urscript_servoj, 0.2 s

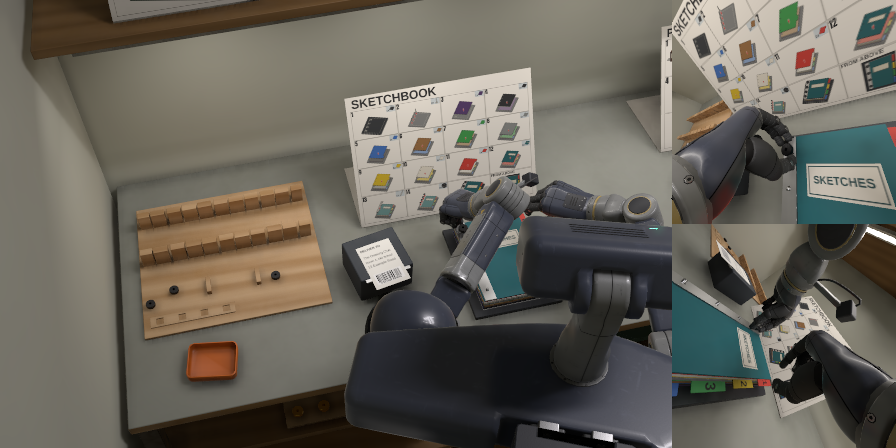R joints 2 49 -19 42 78 -61 -98, 659 27 97, 38 41 -83, 4 89 45, 9, tips 15 30 124, 15 64 126, 6 44 74, -10 40 66, -21 39 60. L joints -4 42 -17 61 -23 -87 67, 628 177 60, 1 0 -100, -65 -76 0, 22, tips 16 -28 124, 24 -65 125, 6 -65 125, -10 -41 62, -22 -40 57. Torso joints 602. Base. Camera -494 141 1422, 61 18 -77, 23 -97 -4
servoj([0.0303, 0.8479, -0.3313, 0.7348, 1.3653, -1.0575, -1.7134]) # right
rq_move(231) # right
set_thumb([0.015, 0.030, 0.124]) # right
set_index([0.015, 0.064, 0.126]) # right
set_middle([0.006, 0.044, 0.074]) # right
set_ring([-0.010, 0.040, 0.066]) # right
set_little([-0.021, 0.039, 0.060]) # right
servoj([-0.0742, 0.7374, -0.3028, 1.0705, -0.3941, -1.5234, 1.1647]) # left
rq_move(198) # left
set_thumb([0.016, -0.028, 0.124]) # left
set_index([0.024, -0.065, 0.125]) # left
set_middle([0.006, -0.065, 0.125]) # left
set_ring([-0.010, -0.041, 0.062]) # left
set_little([-0.022, -0.040, 0.057]) # left
set_torso([0.602])
set_base([0.000, 0.000, 0.0000])

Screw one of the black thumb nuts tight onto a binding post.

set_index([0.016, 0.064, 0.126]) # right
servoj([-0.1828, 0.9006, -0.2258, 0.7775, -0.4769, -1.6801, 1.5658]) # left
rq_move(197) # left
set_ring([-0.010, -0.041, 0.064]) # left
set_little([-0.022, -0.040, 0.058]) # left
set_base([0.000, 0.000, -0.0002])
